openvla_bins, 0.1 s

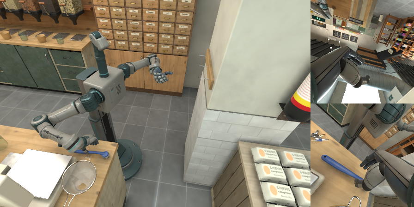R -399 266 1027, -1 75 67, 15 -66 74, 42, tips 15 19 122, 21 76 123, 4 76 123, -12 77 119, -28 78 107. L 79 -162 1012, 67 -1 -74, 54 -69 49, 44, tips 15 -18 122, 21 -77 123, 4 -77 123, -12 -78 120, -27 -80 107. Camera 1897, 2 -73 -68

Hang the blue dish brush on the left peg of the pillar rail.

128 128 128 128 128 128 115 128 128 128 128 128 128 128 128 128 128 128 128 128 128 128 124 134 128 134 141 123 121 128 128 128 128 128 128 128 128 128 128 128 128 128 128 128
